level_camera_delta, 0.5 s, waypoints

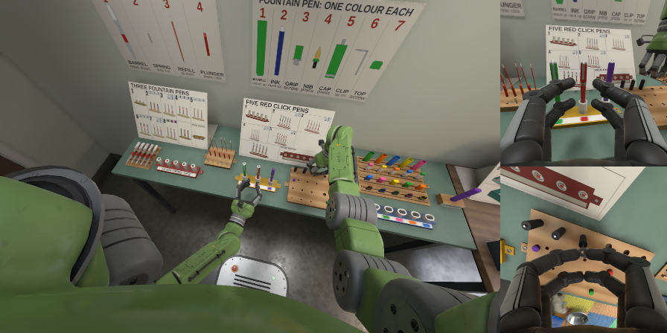R 321 775 441, 0 100 0, 99 0 15, 6, tips 18 -12 131, 18 11 131, -18 7 129, -18 -7 129. L 10 739 354, 36 2 93, 93 0 -36, 25, tips 18 20 147, 18 -21 146, -18 -20 146, -18 21 147. Base. Camera 838, 0 86 52, 100 0 0

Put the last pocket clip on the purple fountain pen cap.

R488454498500504500494t500502498i500496498m500499500r500501499 L500500500500500500499i500500500m500500500r500500500 B500500500
